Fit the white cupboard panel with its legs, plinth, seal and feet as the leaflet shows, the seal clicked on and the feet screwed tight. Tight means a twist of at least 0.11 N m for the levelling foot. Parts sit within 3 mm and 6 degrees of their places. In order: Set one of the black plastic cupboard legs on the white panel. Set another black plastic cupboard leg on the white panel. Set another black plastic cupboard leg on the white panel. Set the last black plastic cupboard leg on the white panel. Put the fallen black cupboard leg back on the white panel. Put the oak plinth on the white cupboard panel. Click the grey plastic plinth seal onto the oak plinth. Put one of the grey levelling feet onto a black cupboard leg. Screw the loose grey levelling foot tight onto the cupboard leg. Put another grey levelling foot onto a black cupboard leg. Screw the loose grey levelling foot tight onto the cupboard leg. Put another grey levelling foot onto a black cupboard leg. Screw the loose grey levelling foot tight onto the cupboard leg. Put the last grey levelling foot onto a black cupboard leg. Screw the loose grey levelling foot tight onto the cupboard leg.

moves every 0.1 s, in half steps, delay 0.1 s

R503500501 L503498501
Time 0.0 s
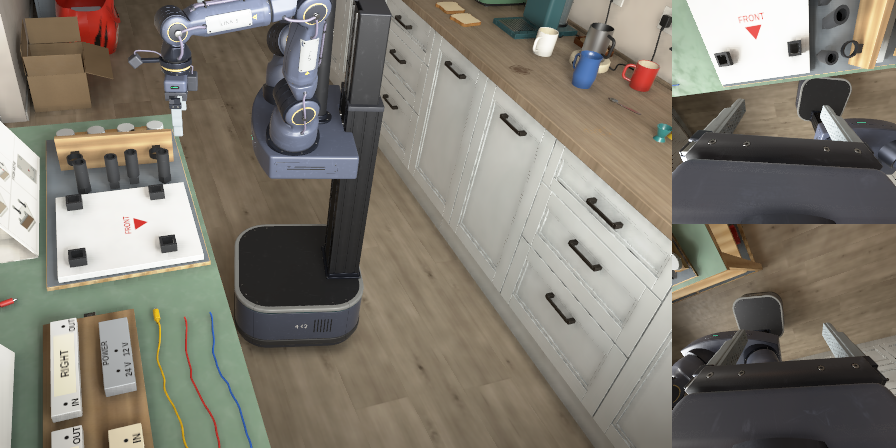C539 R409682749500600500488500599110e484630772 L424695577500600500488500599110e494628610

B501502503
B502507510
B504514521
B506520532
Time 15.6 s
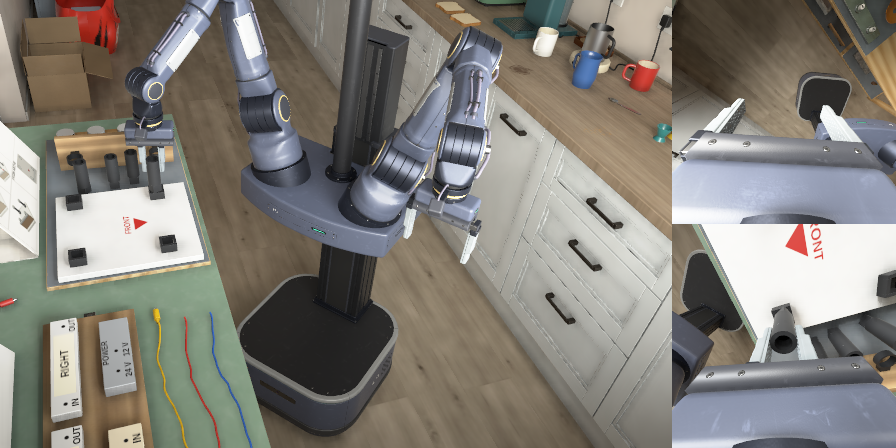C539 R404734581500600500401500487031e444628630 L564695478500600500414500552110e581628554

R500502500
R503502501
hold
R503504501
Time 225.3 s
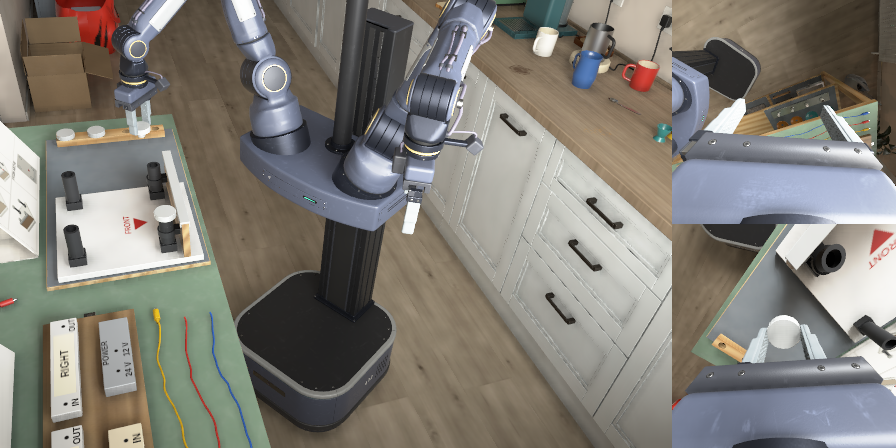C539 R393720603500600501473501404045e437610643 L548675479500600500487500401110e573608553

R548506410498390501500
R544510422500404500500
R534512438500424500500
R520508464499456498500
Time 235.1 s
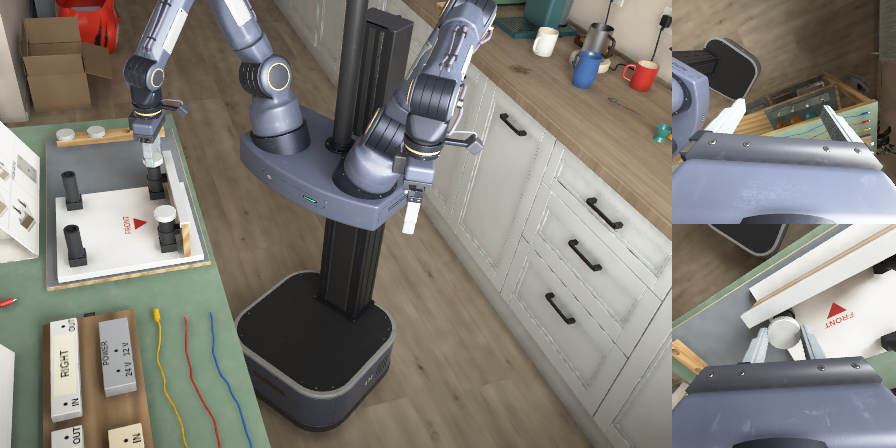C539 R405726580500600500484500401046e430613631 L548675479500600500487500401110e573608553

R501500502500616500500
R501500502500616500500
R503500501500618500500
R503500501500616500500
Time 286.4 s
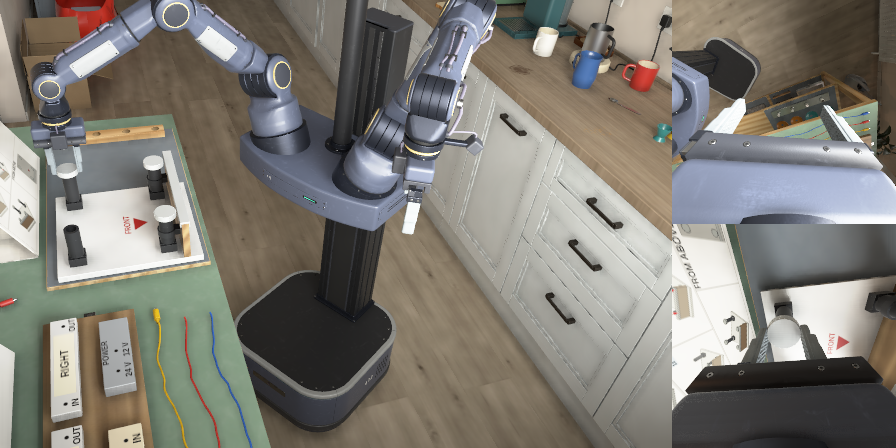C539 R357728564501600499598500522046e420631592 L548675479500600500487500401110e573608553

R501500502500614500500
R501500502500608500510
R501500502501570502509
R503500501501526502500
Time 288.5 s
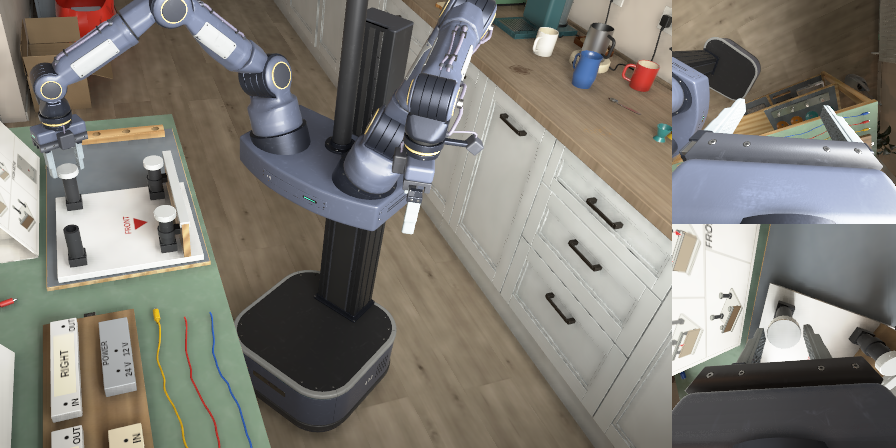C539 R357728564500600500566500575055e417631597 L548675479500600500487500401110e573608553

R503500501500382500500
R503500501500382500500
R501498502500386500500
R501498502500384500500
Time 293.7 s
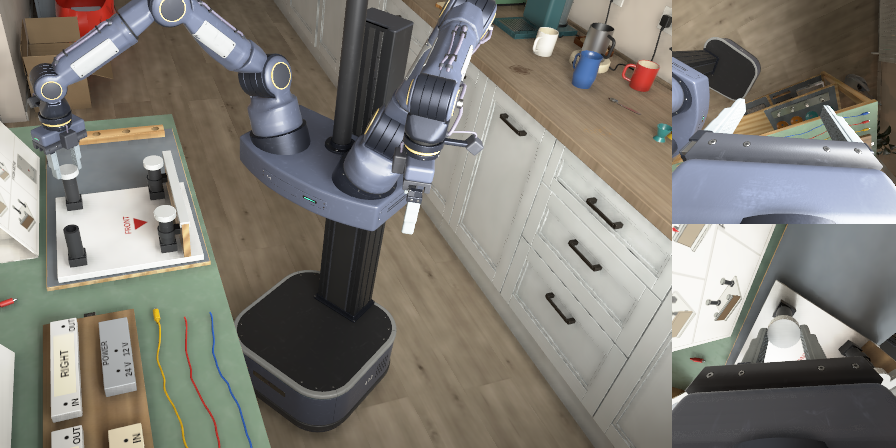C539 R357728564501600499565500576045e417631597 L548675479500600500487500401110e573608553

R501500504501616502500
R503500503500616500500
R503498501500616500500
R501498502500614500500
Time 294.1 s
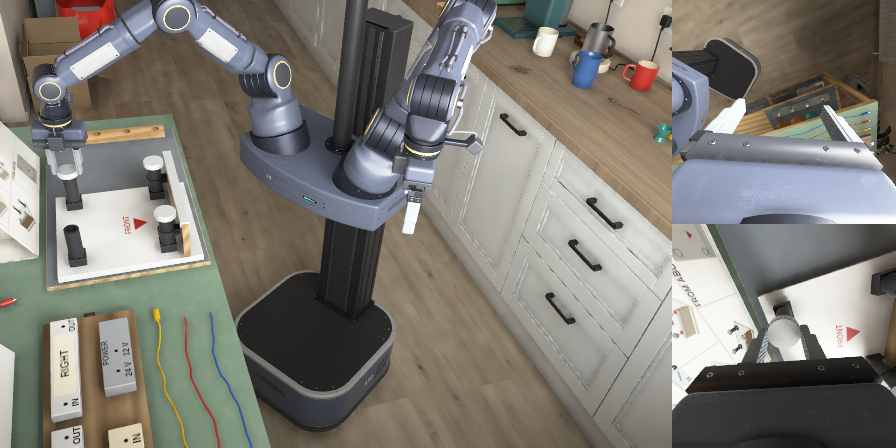C539 R357729564500600499600500502045e421632591 L548675479500600500487500401110e573608553

R501498502502596499500
R501498502500572500500
R501500502500544500504
hold
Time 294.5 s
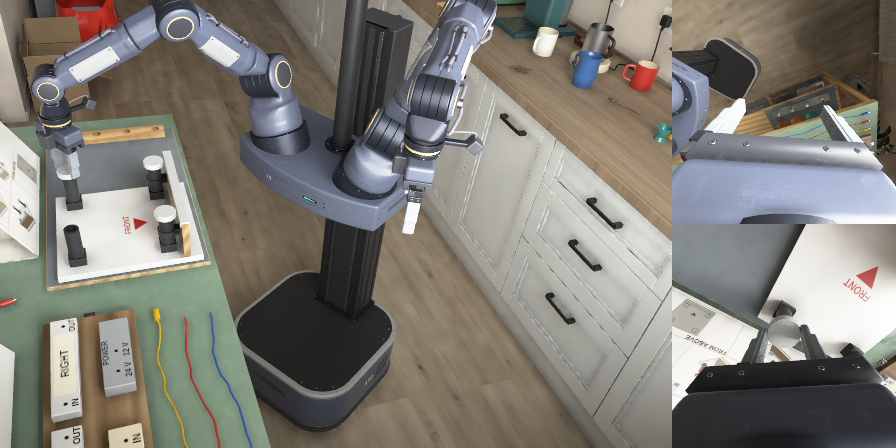C539 R357728564500600500580500440046e423633586 L548675479500600500487500401110e573608553

hold
R501500502500504500504
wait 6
R501500502500504500516
hold
hold
hold
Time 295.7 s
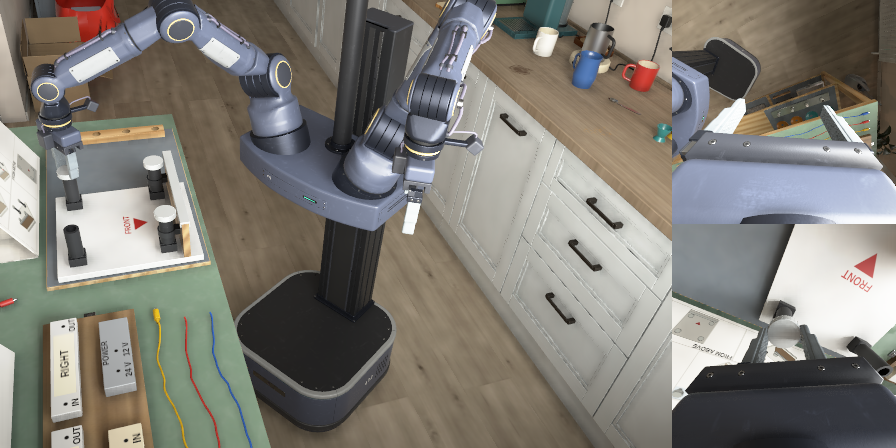C539 R357728564500600500576500435045e424634585 L548675479500600500487500401110e573608553

hold
hold
hold
hold
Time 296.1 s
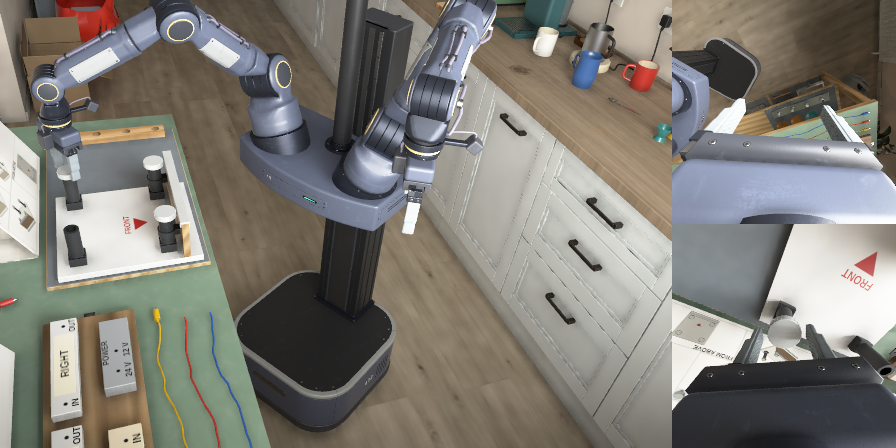C539 R357729564500600500575500434061e424634585 L548675479500600500487500401110e573608553

R500462506498472501500
R496434518498444501500
R482454548500428500500
R470500580502422499500
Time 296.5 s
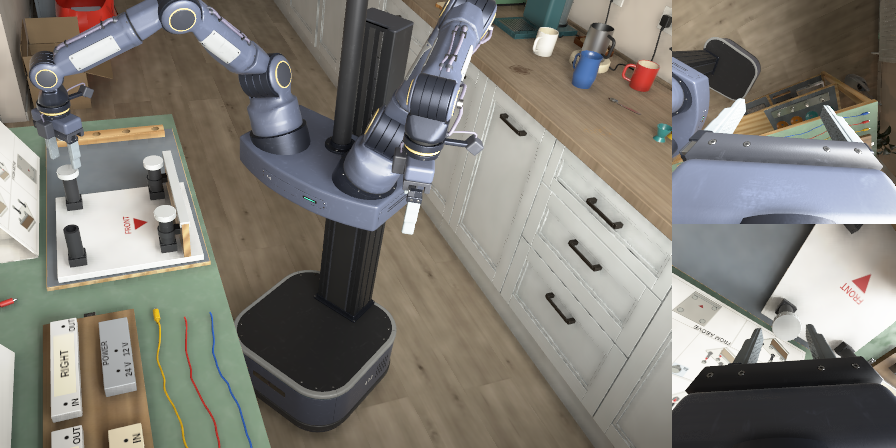C539 R357722565500600499586500450061e424630589 L548675479500600500487500401110e573608553

R462528595500420500500
R463530597500420500500
R465532596500418500500
R466532594500420500500
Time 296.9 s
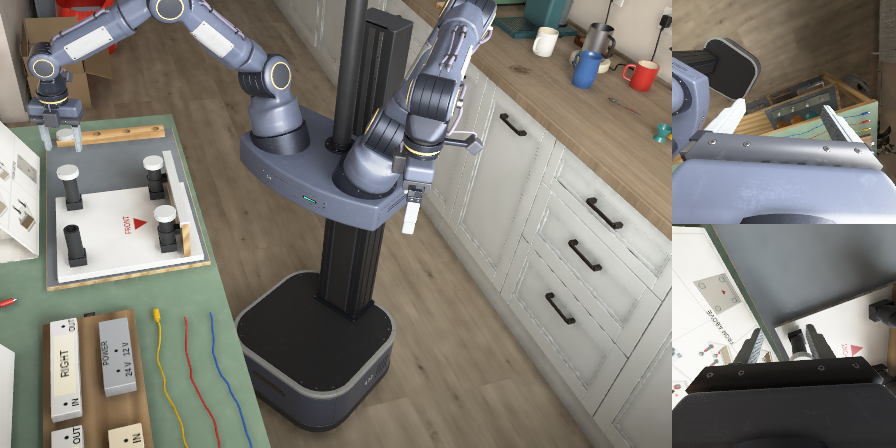C539 R349726585500600500599500512061e417629600 L548675479500600500487500401110e573608553

R465534596500420500500
R465532596500418500500
R464532594500418500500
R465532596500418500500
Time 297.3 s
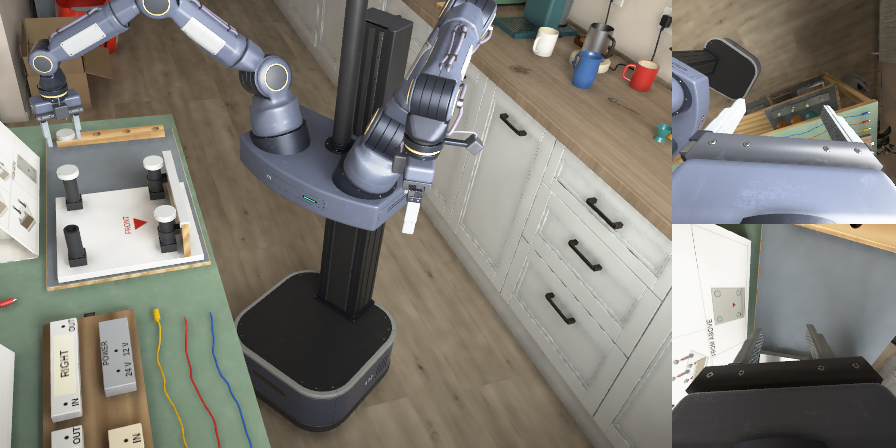C539 R341733605500600500576499565061e408632612 L548675479500600500487500401110e573608553

R464534594500418500500
R465534596500418500500
R466534594498418501500
R466532594499420503500
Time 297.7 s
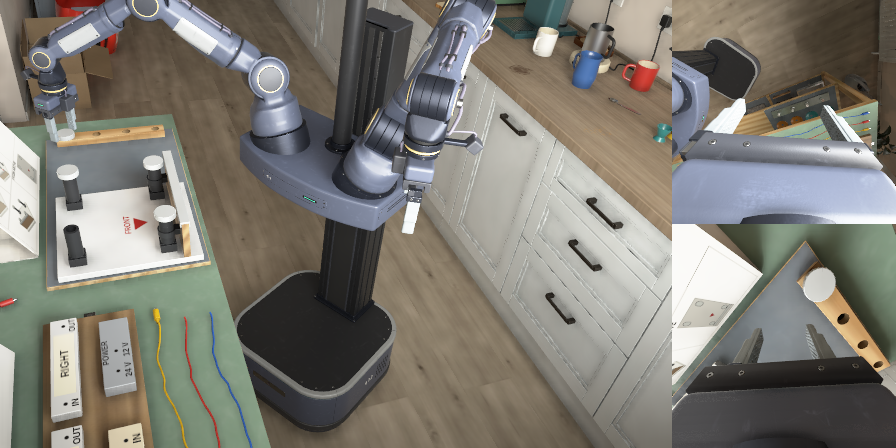C539 R333740624501600500527500596061e401639624 L548675479500600500487500401110e573608553

R470528582501430502500
R477522565500444500500
R487512538500466500500
hold
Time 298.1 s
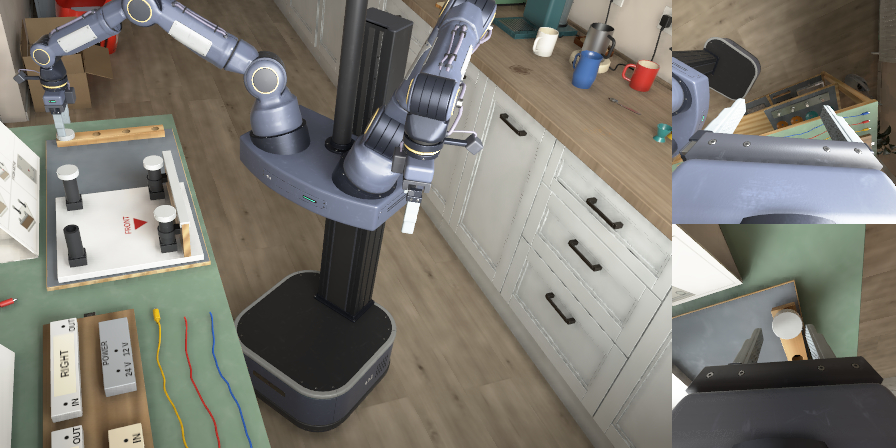C539 R327746640501600500482501598061e395647635 L548675479500600500487500401110e573608553

R501496502501498502500
hold
R503498501
R502500499
R502510499
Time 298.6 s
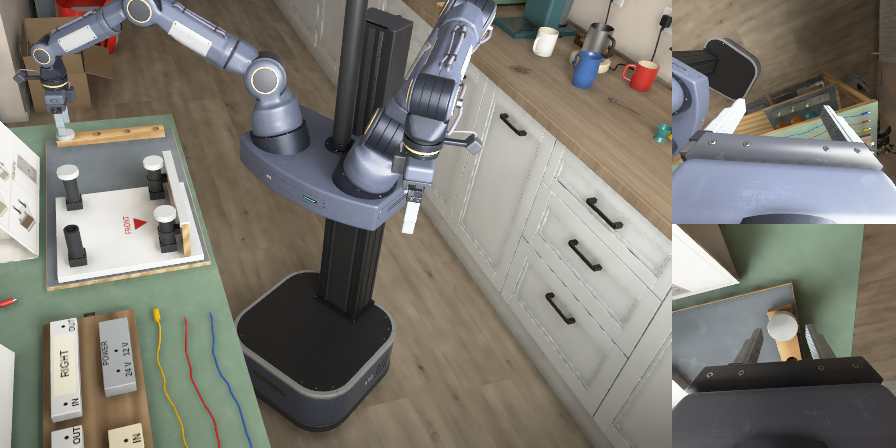C539 R327746641500600500479500598061e395648636 L548675479500600500487500401110e573608553

R502522499
R503526501
R503522501
R503512501
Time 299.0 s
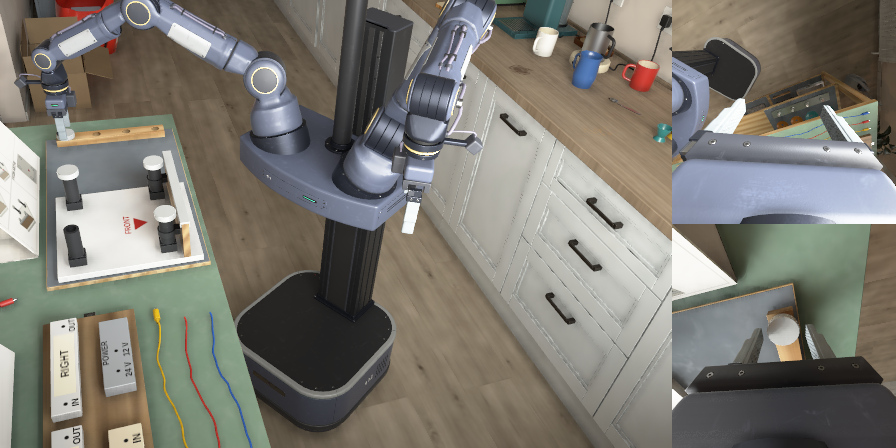C539 R327750640500600500479500598061e394650636 L548675479500600500487500401110e573608553

hold
hold
R502498499500500500474
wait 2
R503498501
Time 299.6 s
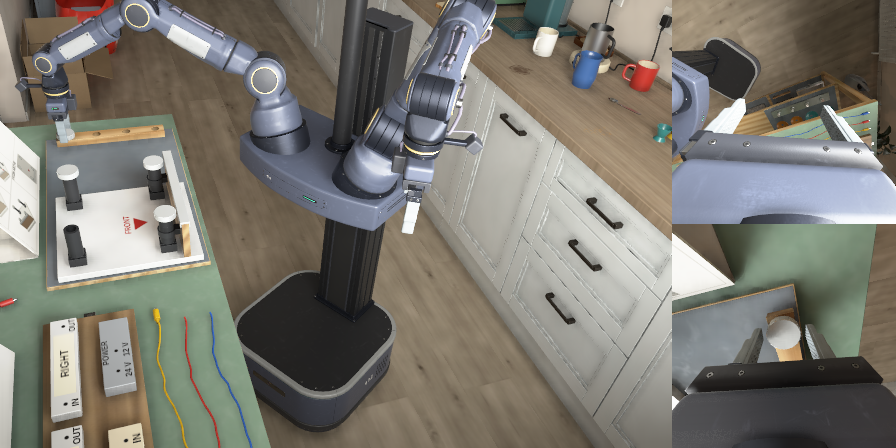C539 R327752640500600500479500598061e393651636 L548675479500600500487500401110e573608553

hold
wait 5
R502496499
R504496499
hold
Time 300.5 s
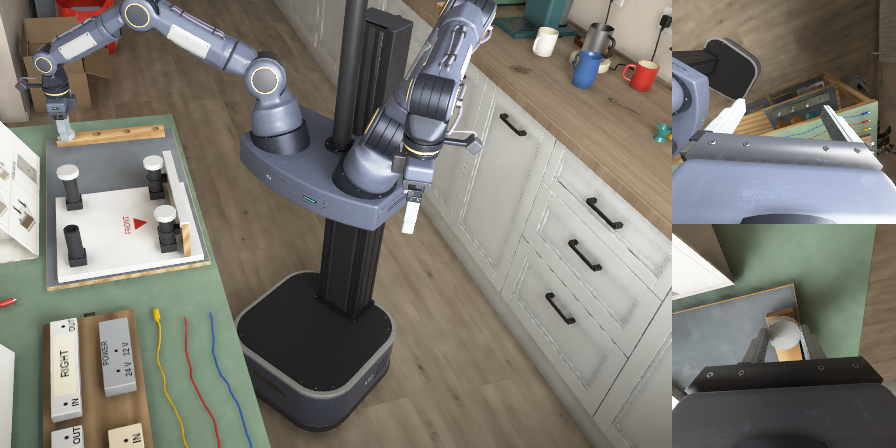C539 R327752640500600500479500598045e393651636 L548675479500600500487500401110e573608553

R503498501
hold
R503492501
R502460499
R502422499
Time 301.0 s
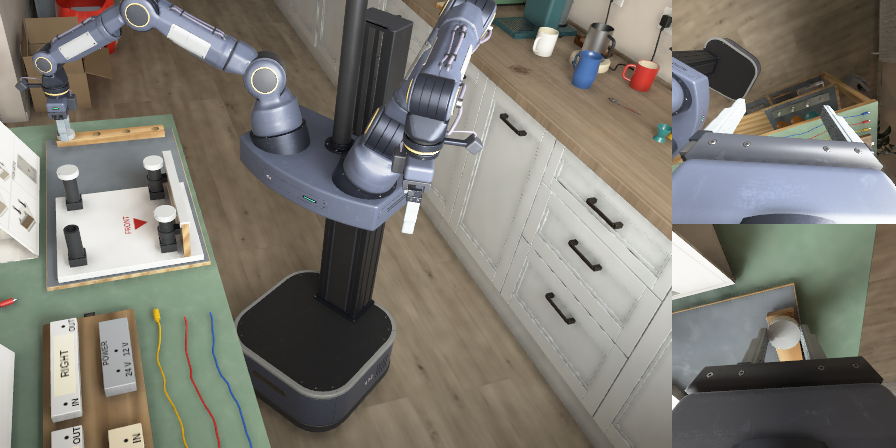C539 R327751640500600500479500598045e394651636 L548675479500600500487500401110e573608553

R504396494500494500500
R510390486500486500500
R516394465500470500500
R525410441500452500500
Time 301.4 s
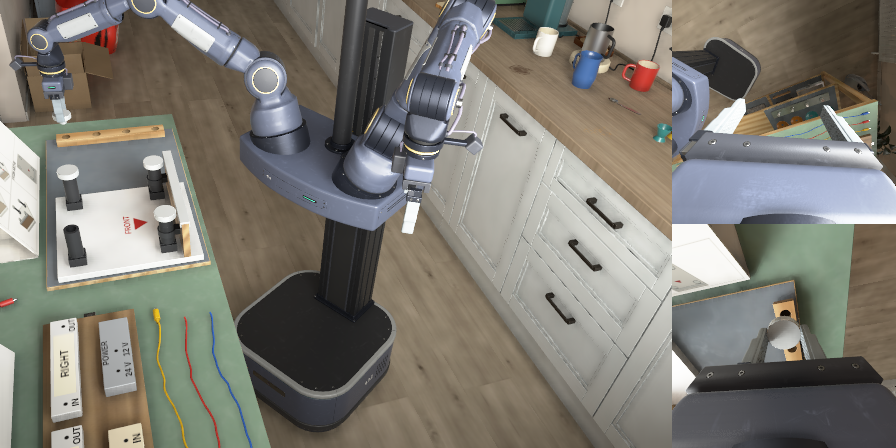C539 R328733639500600500475500597045e399641636 L548675479500600500487500401110e573608553

R532438420499432498500
R538460405500420500500
R540482400500414500500
R541492396500412500500
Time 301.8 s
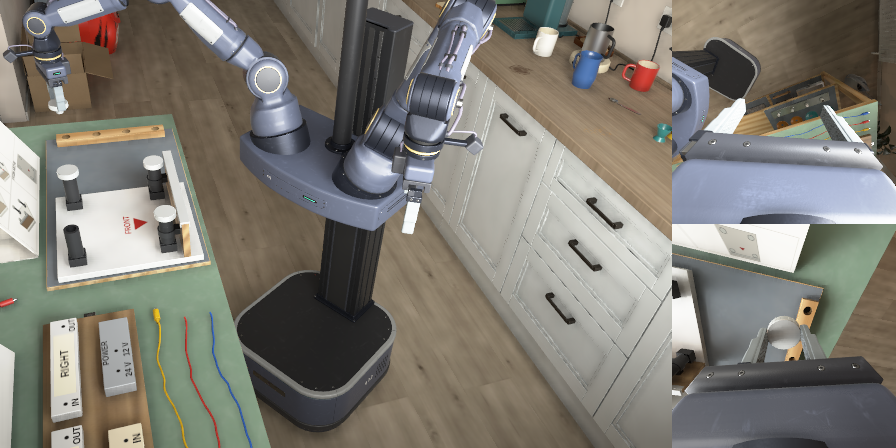C539 R334719623500600500435500576045e406631633 L548675479500600500487500401110e573608553

R542498393500408500500
R542498393500408500500
R542498393500408500500
R542498393500410500500
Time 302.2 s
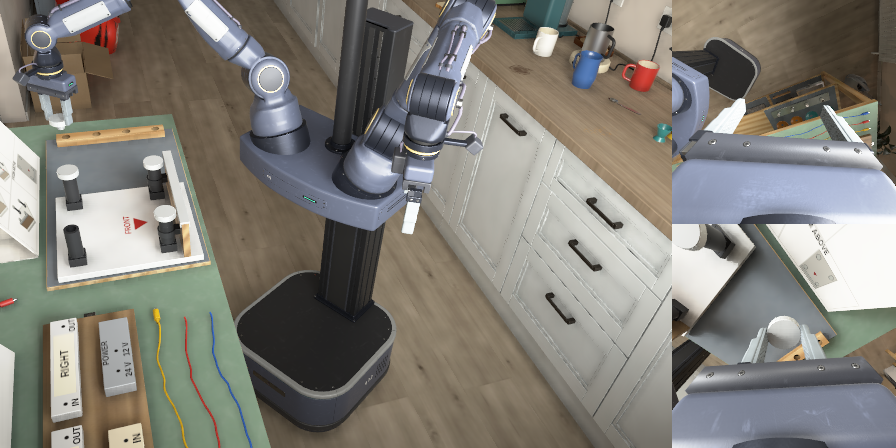C539 R341718604500600500404500529045e409628629 L548675479500600500487500401110e573608553

R542498393500410500500
R542500393500408500500
R542498393498408501500
R541498396498410501500
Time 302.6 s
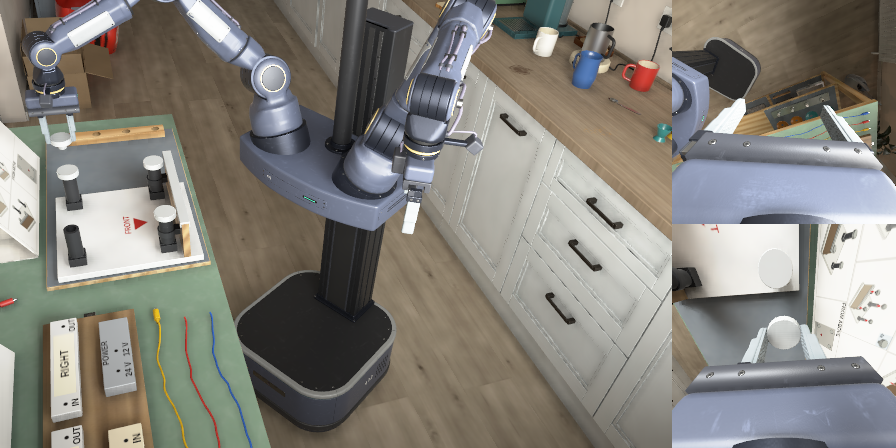C539 R350718579500600500410500457045e409629622 L548675479500600500487500401110e573608553

R540498398500412500500
R541500396500410500500
R542500391500408500500
R540498394498410501500
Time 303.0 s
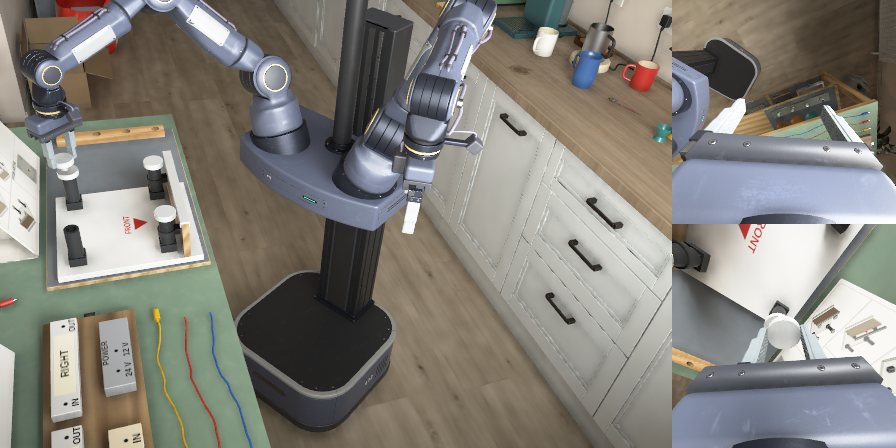C539 R358718560500600500447500415045e407634613 L548675479500600500487500401110e573608553

R541500396498410501500
R543504395500408500500
R541510396500410500500
R540514398498414501500
